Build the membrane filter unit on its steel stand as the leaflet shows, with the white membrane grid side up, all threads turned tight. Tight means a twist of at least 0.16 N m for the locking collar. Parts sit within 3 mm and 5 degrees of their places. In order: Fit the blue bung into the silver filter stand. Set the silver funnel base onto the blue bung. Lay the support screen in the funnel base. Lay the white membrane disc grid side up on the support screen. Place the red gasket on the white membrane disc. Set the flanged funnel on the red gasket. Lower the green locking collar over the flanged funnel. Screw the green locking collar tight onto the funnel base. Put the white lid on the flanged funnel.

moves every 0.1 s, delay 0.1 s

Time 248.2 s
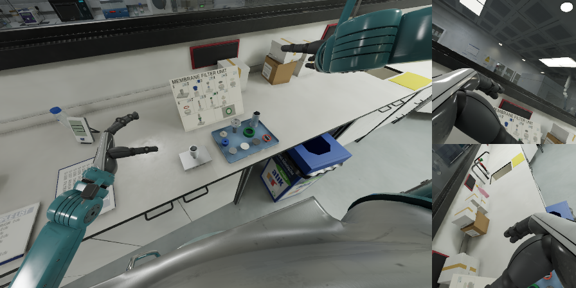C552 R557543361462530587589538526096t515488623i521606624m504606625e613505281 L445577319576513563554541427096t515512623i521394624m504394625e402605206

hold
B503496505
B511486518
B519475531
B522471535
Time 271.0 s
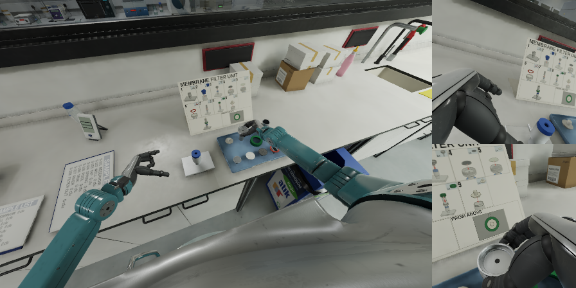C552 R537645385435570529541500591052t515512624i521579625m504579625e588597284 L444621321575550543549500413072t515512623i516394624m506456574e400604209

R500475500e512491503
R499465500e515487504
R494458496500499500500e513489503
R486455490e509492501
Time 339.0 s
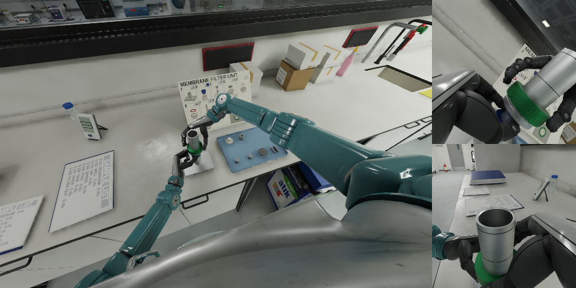C552 R474625344483576438403500525075t515502624i521592625m504592625e549574317 L473637342576502565565501424010t516471624i516437626m507456565e433612230

Rt500505500m500495500
Rt500501500i500495500m500495500
Rt500499500i500495500m500495500
Ri500495500m500495500
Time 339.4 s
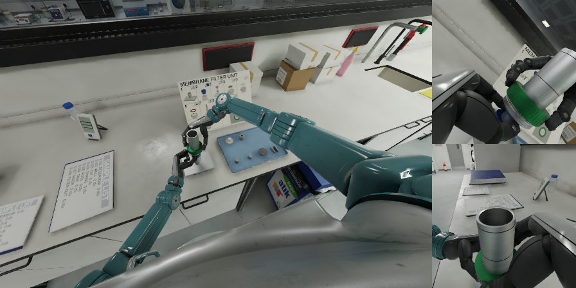C552 R474625344484576438403500525067t515504624i521586625m504586625e549574317 L473637342576502565565501424010t516471624i516437626m507456565e433612230

Ri500495500m500495500
Rt500501500i501500500m499500500
Rt500507500i500498500m499500500
Rt500513501i500495500m500498500
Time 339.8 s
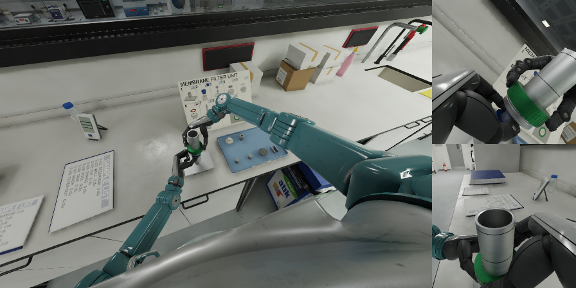C552 R474625345483576438403500525065t515503624i521583625m504583625e549574317 L473637342576502565565501424010t516471624i516437626m507456565e433612230

R501500499500501500500t500516500i500492499m500496499
R501501500500508500500t500514500i500491499
R502502500500517500500t501514499m500494499
R504503499500528499500
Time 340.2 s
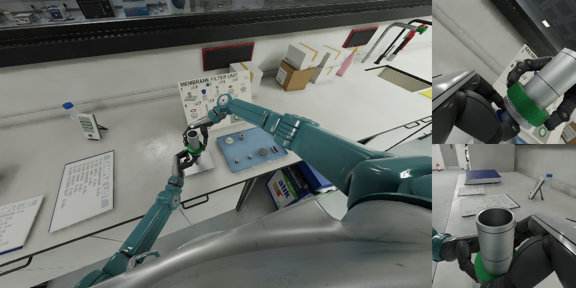C552 R474625345479577439405500533062t515505625i521582625m504582625e552575316 L473637342576502565565501424010t516471624i516437626m507456565e433612230

R505503498500536499500m501496500
R505503497500535501500t499514500
R504503497500529501500 Lt502494499i501508498
R503503497500526500500 Lt502493499i501509498
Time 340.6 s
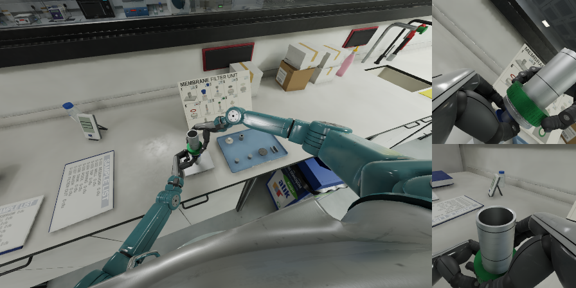C552 R475626345454577456430500572062t516505624i522582625m505582625e573578312 L473637342576502565565501424010t516471624i516436626m507456565e432612230

R502503496500525500500 Lt502495499i501508498
R501502495500525501500
R501502496500526501500
R501503496500530500500 Lt502494499
